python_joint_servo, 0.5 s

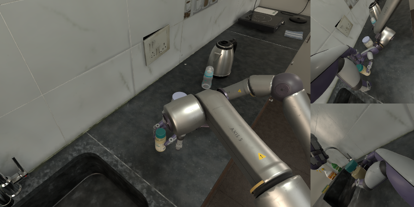R joints 17 39 92 94 49 -58, 612 -163 969, 17 96 -21, 99 -17 0, 35, tips 17 25 137, 25 76 138, 6 76 138, -14 74 133. L joints -40 45 55 -2 58 -22, 540 -123 1086, 0 0 -100, -50 87 0, 73, tips 17 -7 136, 27 -96 138, 6 -96 138, -16 -97 134. Camera 413 276 1618, 33 -65 -69, -89 -46 0
right.servo_j([0.298, 0.675, 1.604, 1.642, 0.864, -1.017])
right.gripper.move(0.035)
right.move_thumb(0.017, 0.025, 0.137)
right.move_index(0.025, 0.076, 0.138)
right.move_middle(0.006, 0.076, 0.138)
right.move_ring(-0.014, 0.074, 0.133)
left.servo_j([-0.705, 0.781, 0.968, -0.038, 1.019, -0.384])
left.gripper.move(0.073)
left.move_thumb(0.017, -0.007, 0.136)
left.move_index(0.027, -0.096, 0.138)
left.move_middle(0.006, -0.096, 0.138)
left.move_ring(-0.016, -0.097, 0.134)

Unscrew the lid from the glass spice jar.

right.servo_j([0.335, 0.633, 1.653, 1.415, 1.038, -0.944])
right.gripper.move(0.020)
right.move_thumb(0.020, 0.067, 0.121)
right.move_index(0.023, 0.053, 0.131)
right.move_middle(0.005, 0.062, 0.133)
right.move_ring(-0.014, 0.069, 0.132)
left.servo_j([-0.706, 0.872, 0.814, 0.036, 1.106, -0.503])
left.move_index(0.026, -0.096, 0.138)
left.move_middle(0.005, -0.096, 0.138)
